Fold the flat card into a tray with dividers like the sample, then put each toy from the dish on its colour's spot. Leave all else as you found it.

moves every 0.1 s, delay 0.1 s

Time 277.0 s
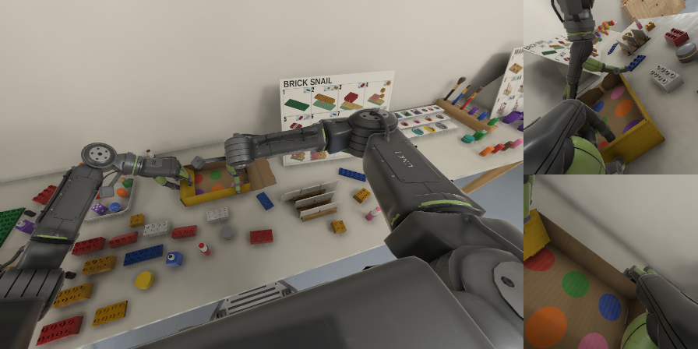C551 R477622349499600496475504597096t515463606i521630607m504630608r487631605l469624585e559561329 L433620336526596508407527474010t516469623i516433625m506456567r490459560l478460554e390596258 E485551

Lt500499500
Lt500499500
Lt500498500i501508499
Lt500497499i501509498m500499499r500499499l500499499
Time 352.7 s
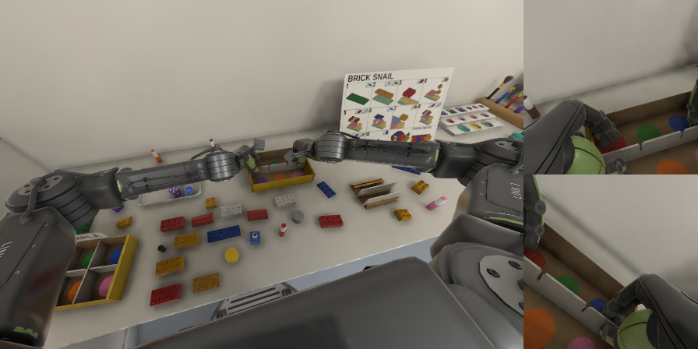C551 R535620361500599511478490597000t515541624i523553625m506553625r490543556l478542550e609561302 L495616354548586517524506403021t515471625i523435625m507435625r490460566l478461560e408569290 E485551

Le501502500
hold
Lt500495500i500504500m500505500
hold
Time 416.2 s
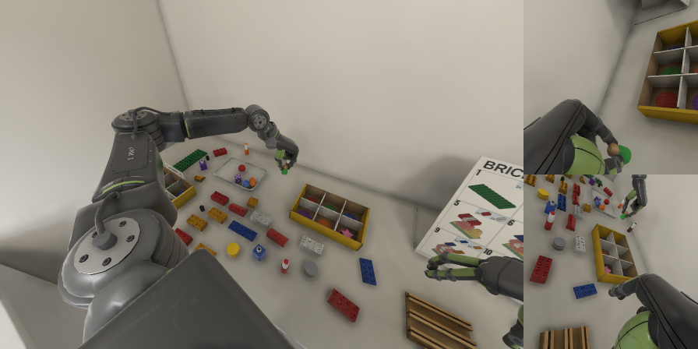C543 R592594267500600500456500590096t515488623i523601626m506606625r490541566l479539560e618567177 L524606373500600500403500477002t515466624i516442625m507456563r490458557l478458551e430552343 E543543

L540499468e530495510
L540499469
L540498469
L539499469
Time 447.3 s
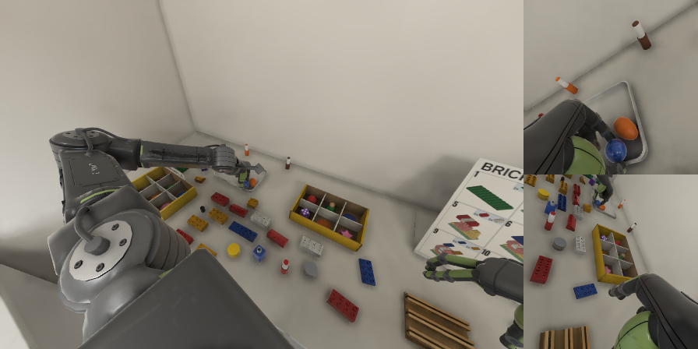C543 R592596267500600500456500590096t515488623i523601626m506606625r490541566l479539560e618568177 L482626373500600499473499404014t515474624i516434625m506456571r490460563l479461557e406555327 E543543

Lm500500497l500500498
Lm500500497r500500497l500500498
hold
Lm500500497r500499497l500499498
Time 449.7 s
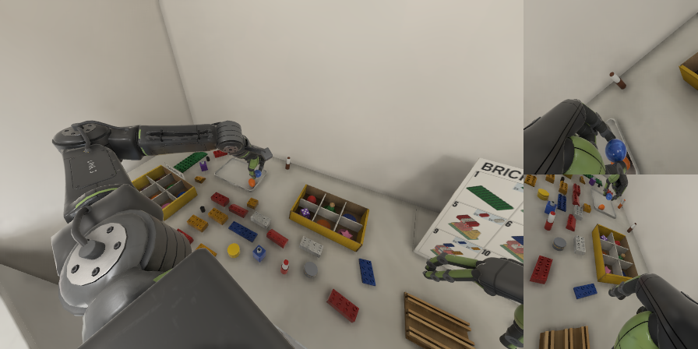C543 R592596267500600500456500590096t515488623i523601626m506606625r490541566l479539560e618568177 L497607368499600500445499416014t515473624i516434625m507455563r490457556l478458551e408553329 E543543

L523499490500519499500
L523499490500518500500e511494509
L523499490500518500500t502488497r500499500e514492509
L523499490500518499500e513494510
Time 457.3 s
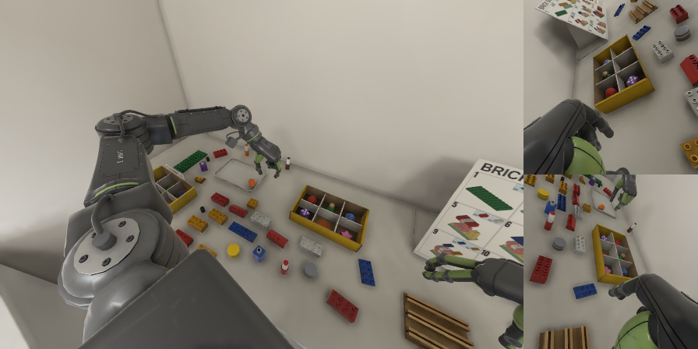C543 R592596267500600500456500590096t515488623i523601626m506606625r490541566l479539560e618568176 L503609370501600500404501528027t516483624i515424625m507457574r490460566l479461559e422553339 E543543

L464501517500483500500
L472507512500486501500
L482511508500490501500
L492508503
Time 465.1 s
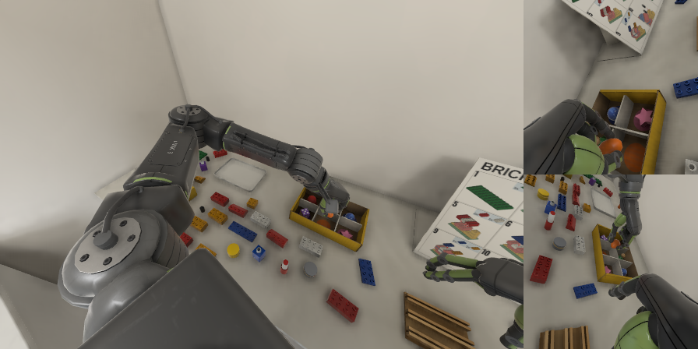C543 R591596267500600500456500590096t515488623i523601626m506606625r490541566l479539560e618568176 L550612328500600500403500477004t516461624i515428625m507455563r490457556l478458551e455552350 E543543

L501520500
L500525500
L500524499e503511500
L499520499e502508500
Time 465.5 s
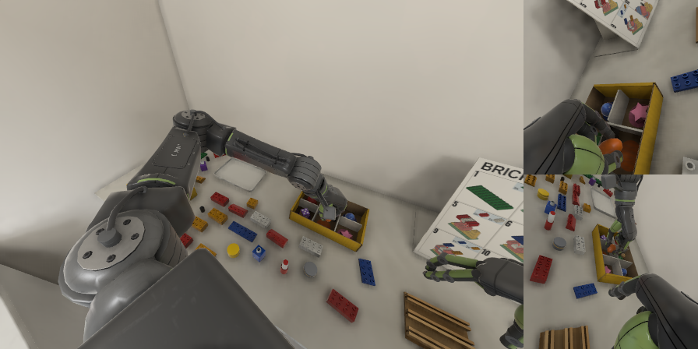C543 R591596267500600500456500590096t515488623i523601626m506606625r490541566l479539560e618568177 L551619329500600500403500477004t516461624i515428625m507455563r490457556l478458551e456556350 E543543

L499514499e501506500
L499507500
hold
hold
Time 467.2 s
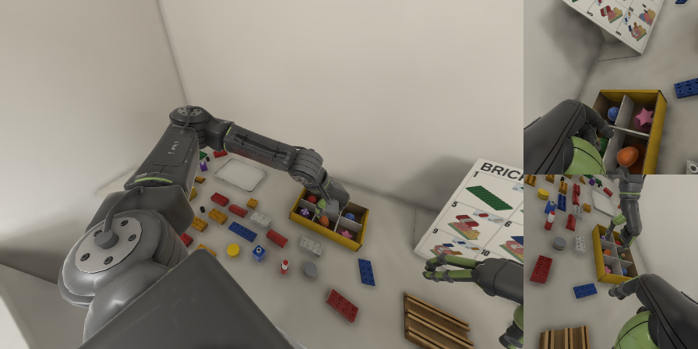C543 R591596267500600500456500590096t515488623i523601626m506606625r490541566l479539560e618568176 L551612329500600500403500477027t515482624i515424625m507456573r490460564l479461558e455552350 E543543

L479477513t500521500i500480499l500500501e473489496
L472486518t500515498i500487498l500500501e467494493
L468492521
L467495522
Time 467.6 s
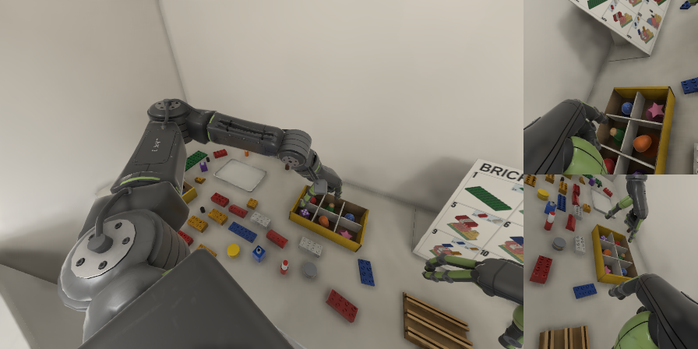C543 R592596267500600500456500590096t515488623i523601626m506606625r490541566l479539560e618568176 L542602335500600500403501477067t515509624i515397625m507456574r490460566l479461559e444548348 E543543

L467495522
L468497522
L468496522
L468496522
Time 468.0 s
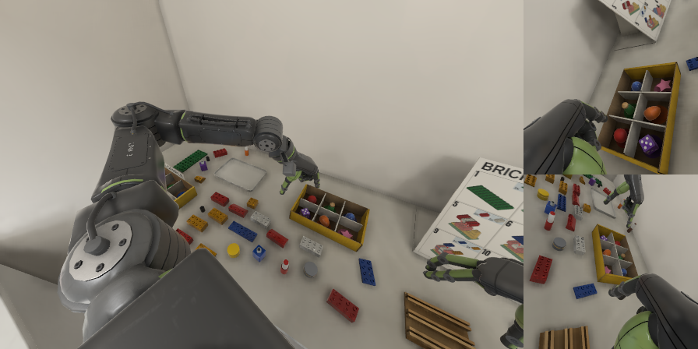C543 R592595267500600500456500590096t515488623i523601626m506606625r490541566l479539560e618568177 L528600344501600500403501477071t515512623i515395624m507456574r490460566l479461559e428549342 E543543

L468496521
L469496521
L472496519
L475497516
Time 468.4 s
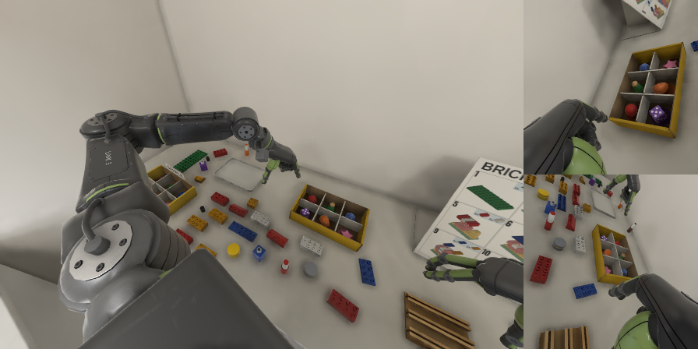C543 R592595267500600500456500590096t515488623i523601626m506606625r490541566l479539560e618568177 L514599354501600500403501477072t515512623i515395624m507456574r490460566l479461559e416551336 E543543

L480498512
L486498510
L493498505
hold
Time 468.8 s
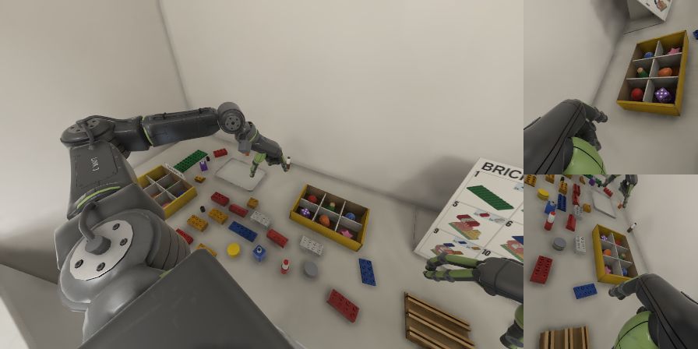C543 R592595267500600500456500590096t515488623i523601626m506606625r490541566l479539560e618568177 L505598361500600500403500477072t515512623i515395624m507456574r490460566l479461559e411552331 E543543

L500499499
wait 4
L501498498
hold
hold
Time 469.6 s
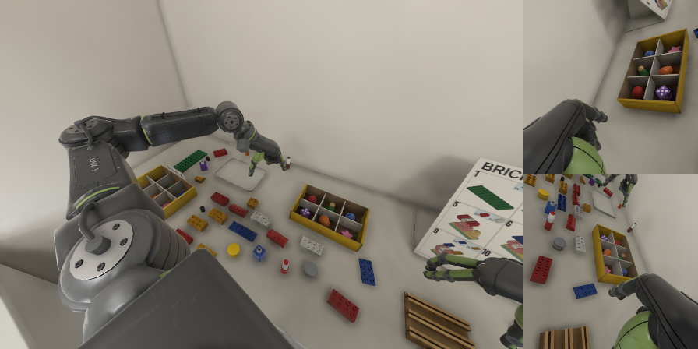C543 R592595267500600500456500590096t515488623i523601626m506606625r490541566l479539560e618568177 L505598361500600500403500477072t515512623i515395624m507456574r490460566l479461559e411552331 E543543

hold
hold
hold
hold
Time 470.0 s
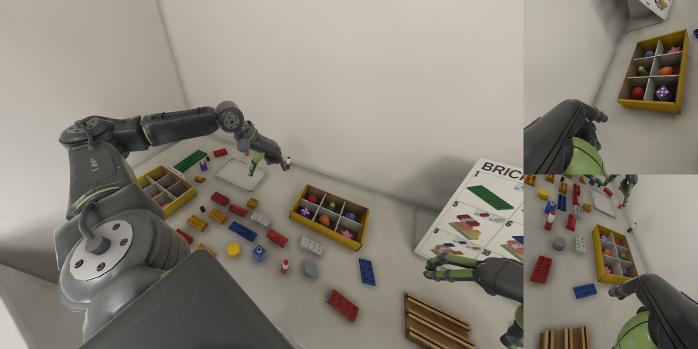C543 R592595267500600500456500590096t515488623i523601626m506606625r490541566l479539560e618568177 L505598361500600500403500477072t515512623i515395624m507456574r490460566l479461559e411552331 E543543

hold
hold
hold
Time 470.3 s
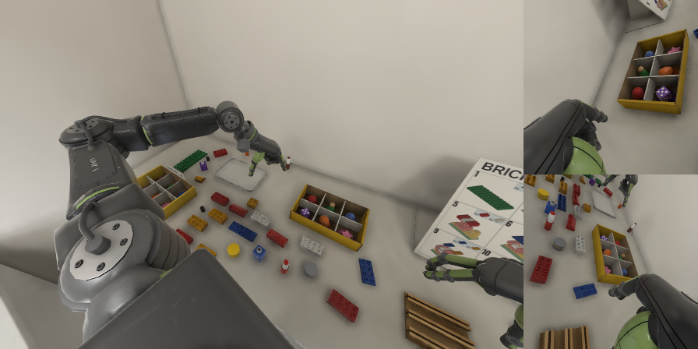C543 R592595267500600500456500590096t515488623i523601626m506606625r490541566l479539560e618568177 L505598361500600500403500477072t515512623i515395624m507456574r490460566l479461559e411552331 E543543

hold
hold
hold
hold
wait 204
done
